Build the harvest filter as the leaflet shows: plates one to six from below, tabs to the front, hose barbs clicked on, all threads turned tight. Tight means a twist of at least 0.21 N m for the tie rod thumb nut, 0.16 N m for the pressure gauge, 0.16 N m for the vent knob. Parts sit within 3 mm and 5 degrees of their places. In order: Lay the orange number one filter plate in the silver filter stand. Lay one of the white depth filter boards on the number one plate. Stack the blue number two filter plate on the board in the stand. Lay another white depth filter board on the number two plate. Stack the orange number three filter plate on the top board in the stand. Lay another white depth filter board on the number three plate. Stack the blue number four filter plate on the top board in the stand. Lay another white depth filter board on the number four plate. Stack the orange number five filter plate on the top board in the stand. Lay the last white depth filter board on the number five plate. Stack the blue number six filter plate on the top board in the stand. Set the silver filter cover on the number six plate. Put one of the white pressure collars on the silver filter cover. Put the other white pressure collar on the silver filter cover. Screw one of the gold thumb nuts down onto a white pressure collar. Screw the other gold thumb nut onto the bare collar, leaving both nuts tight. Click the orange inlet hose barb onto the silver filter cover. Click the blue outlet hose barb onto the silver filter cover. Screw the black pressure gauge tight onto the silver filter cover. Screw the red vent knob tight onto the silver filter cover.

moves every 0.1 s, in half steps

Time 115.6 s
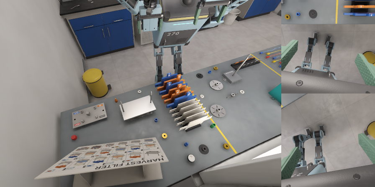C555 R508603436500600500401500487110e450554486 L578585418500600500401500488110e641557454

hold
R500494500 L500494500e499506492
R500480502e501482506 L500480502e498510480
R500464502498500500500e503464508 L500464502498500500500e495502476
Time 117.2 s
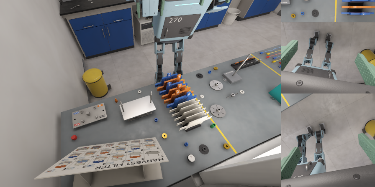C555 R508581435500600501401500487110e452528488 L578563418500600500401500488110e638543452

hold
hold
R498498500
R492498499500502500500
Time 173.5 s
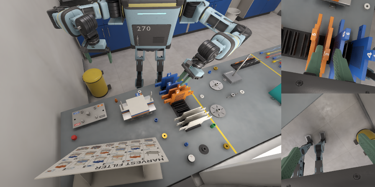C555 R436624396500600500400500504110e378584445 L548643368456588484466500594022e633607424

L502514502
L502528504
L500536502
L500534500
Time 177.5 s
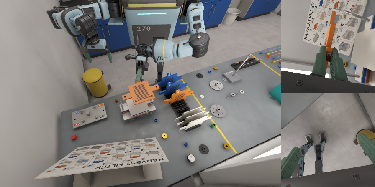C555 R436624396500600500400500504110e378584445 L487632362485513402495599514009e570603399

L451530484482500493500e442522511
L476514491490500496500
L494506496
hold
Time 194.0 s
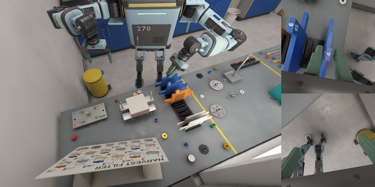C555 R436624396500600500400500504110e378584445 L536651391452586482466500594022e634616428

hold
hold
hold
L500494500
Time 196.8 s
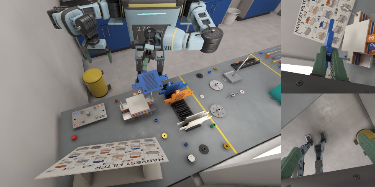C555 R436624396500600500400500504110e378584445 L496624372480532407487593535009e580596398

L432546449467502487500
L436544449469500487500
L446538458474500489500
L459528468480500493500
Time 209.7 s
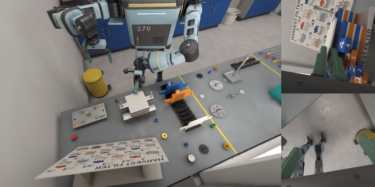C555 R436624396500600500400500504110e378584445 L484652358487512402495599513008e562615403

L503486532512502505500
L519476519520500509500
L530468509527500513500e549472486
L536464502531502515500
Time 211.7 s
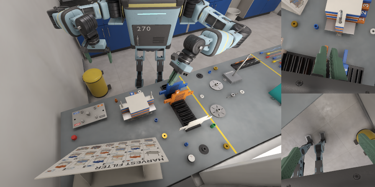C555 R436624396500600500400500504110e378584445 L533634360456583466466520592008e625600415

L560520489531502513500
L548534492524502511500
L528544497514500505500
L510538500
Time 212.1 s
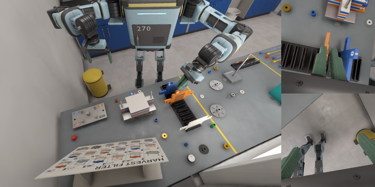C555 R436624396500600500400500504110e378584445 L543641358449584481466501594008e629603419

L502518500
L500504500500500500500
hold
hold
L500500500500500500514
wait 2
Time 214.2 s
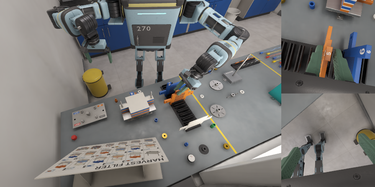C555 R436624396500600500400500504110e378584445 L543651358449584481466500594022e629608420

L500500500500500500478
hold
hold
hold
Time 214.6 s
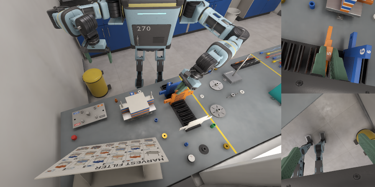C555 R436624396500600500400500504110e378584445 L543651358449584482466500594009e629608420

L500484500
L500454500e502474494
L498422498
L494404498
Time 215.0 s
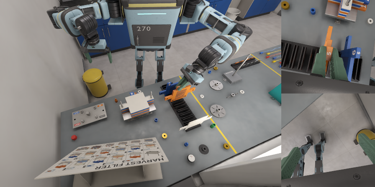C555 R436624396500600500400500504110e378584445 L543639358449584481466500594009e629604419

L490396498
L488394497498500500500
L478406499490500496500e483454483
L464426504478500491500e483456485
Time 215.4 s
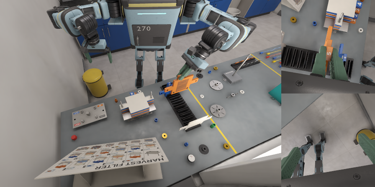C555 R436624396500600500400500504110e378584445 L539618358451584477466506594009e626594415

L456452508470500489500e483468487
L456480510467500487500
L456494510465502487500
L456500510465500487500
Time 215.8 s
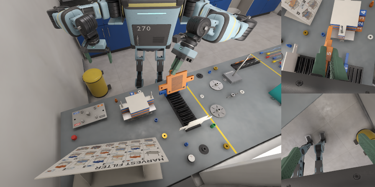C555 R436624396500600500400500504110e378584445 L529613360459580456468533589009e622590412

L456500508465500487500
L456502510465500487500
L458504510465500487500
L458506508465500487500
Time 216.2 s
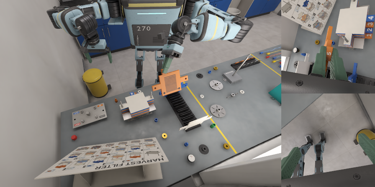C555 R436624396500600500400500504110e378584445 L520614362466568435472558576009e616589408

L458508506465500487500
L456510504465500487500
L454512502465500485500e443504476
L448518500465500485500e435506475
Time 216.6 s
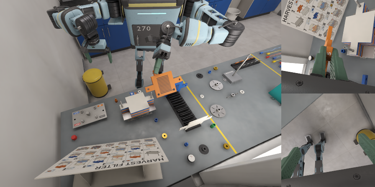C555 R436624396500600500400500504110e378584445 L510617363472552419479579558009e605591403

L442522497465500487500e425516477
L436530495465500487500e417524482
L428534493465500487500e409528486
L421542489465500487500e401530490
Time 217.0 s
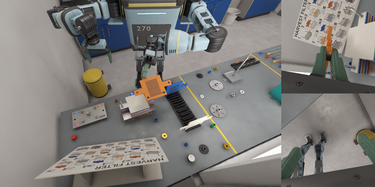C555 R436624396500600500400500504110e378584445 L495624361476532408487593535009e586595399

L417544488465500487500e398532496
L417544486467500487500e398534504
L425542487471500487500e408534510
L441534489476500491500e427528513
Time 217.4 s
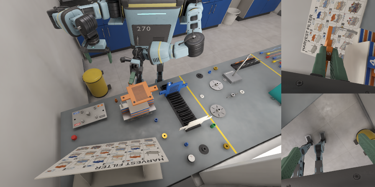C555 R436624396500600500400500504110e378584445 L477633359478511403496599512009e565603400

L464522492484500495500
L486508497
hold
L502500498
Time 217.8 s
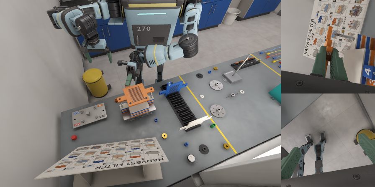C555 R436624396500600500400500504110e378584445 L474635358478507403497600507009e559605401

hold
L500504498498500498500
L502510496
L502514498
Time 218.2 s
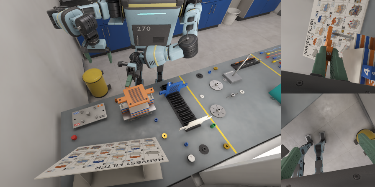C555 R436624396500600500400500504110e378584445 L474637357478506403498600507009e558606401

L502516498
L500524500
L500534500
L502544500500500498500
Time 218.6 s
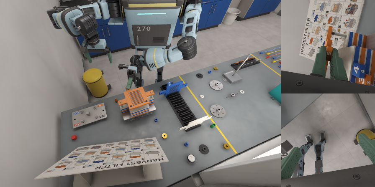C555 R436624396500600500400500504110e378584445 L474643357478506403498600506009e558610402

L502546500e492522508
L500542498e492518508
L500530498e494516506
L502520498e498510504
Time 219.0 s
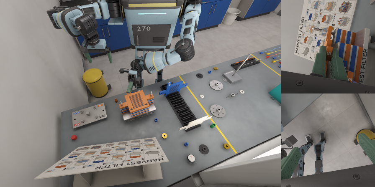C555 R436624396500600500400500504110e378584445 L474651357478506403498600506009e556614404

hold
hold
hold
L500502498500500500510
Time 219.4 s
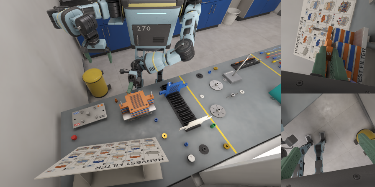C555 R436624396500600500400500504110e378584445 L474651357478506403498600506009e556614404

L500500498500500500506
hold
L500506500
L496506510
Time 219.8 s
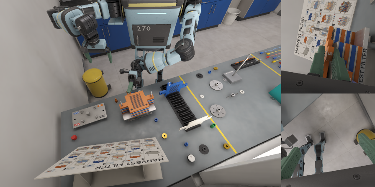C555 R436624396500600500400500504110e378584445 L474651357478505403498600506014e556614404

L491504526
L493500534506500502500
L507486528514500505500
L529476513522498507500
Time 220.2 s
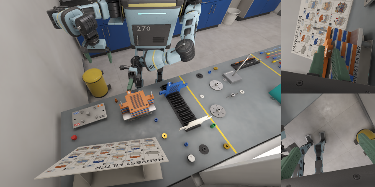C555 R436624396500600500400500504110e378584445 L475650363478512403496599514015e557615404

L546470496528498509500e561468479
L556468490532498511500e573462479
L556464488533498513500
L556464488532498511500
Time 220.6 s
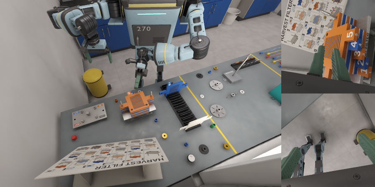C555 R436624396500600500400500504110e378584445 L487642361477534409488592537015e572608400

L556466488532498511500
L555468486534498511500
L557468484534498511500e574464505
L561470481532498511500e574464509
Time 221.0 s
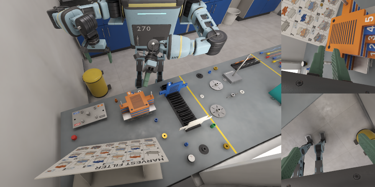C555 R436624396500600500400500504110e378584445 L500635358475554420481578559015e589601400

L567476477532498511500e577472515
L573486469534498511500e579480519
L578488461533498513500e575480523
L582496456532500511500
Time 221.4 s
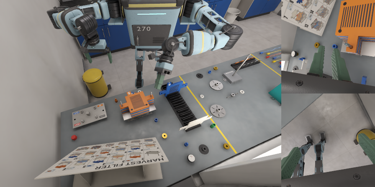C555 R436624396500600500400500504110e378584445 L516632350471570435474559576015e606596404

L584500454530500509500
L584506452528498509500
L582508450528498509500
L582508450528498509500
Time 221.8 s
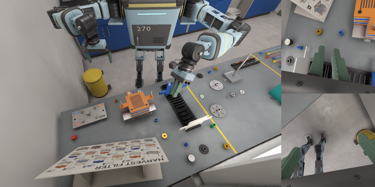C555 R436624396500600500400500504110e378584445 L535633339466581452470539587015e616594409

L582508450526498509500
L582508450526498509500
L582508450528498509500
L578508453526500509500
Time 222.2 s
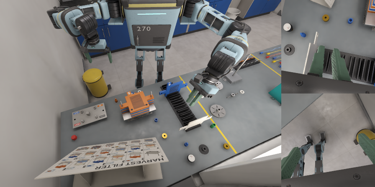C555 R436624396500600500400500504110e378584445 L553634328461587469467518593015e617595409

L572510457524500507500
L566518459522498505500
L555540466518498505500
L541562476512498503500
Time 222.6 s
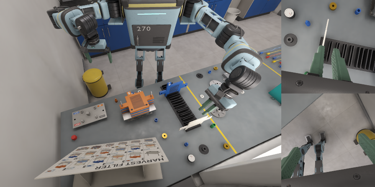C555 R436624396500600500400500504110e378584445 L566641320456588483466501594015e608596405

L523566487506498502500e472518491
L510554496
L504528500
L500510500
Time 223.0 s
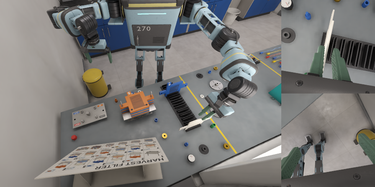C555 R436624396500600500400500504110e378584445 L568650319456588484466499594015e604600404

hold
hold
L500512500
L500524498500502498500
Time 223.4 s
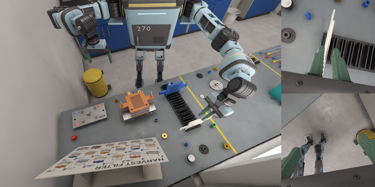C555 R436624396500600500400500504110e378584445 L568652319456589484466500594015e604600404

L500528498
L498524500
L500516500
hold
